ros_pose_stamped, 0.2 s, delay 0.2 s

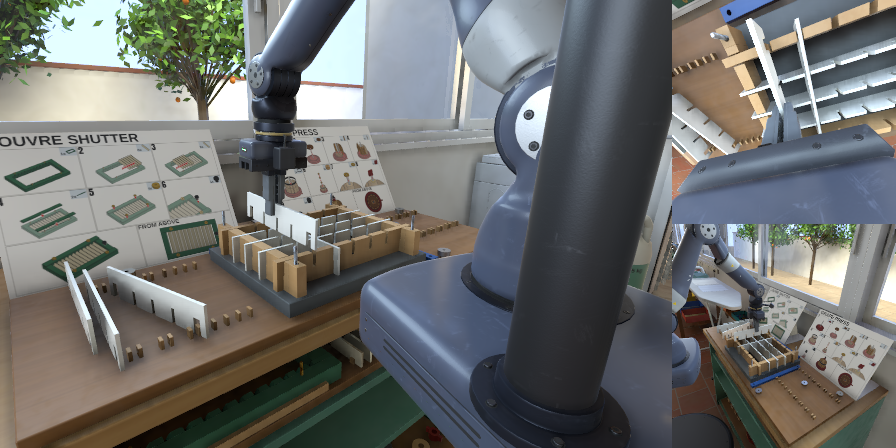R 468 183 143, 2 3 -100, 26 -97 -3, 4. Base. Camera -182 360 317, 87 -40 -29, -42 -91 2
pose: {position: {x: 0.4678, y: 0.1831, z: 0.1429}, orientation: {x: -0.991, y: -0.129, z: -0.013, w: 0.015}}
gripper: {position: 0.0040}
base: {forward: 0.0000, left: 0.0000, turn_left: 0.000}

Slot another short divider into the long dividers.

pose: {position: {x: 0.4672, y: 0.1819, z: 0.1422}, orientation: {x: -0.991, y: -0.132, z: -0.013, w: 0.000}}
gripper: {position: 0.0000}
base: {forward: 0.0001, left: 0.0001, turn_left: 0.000}
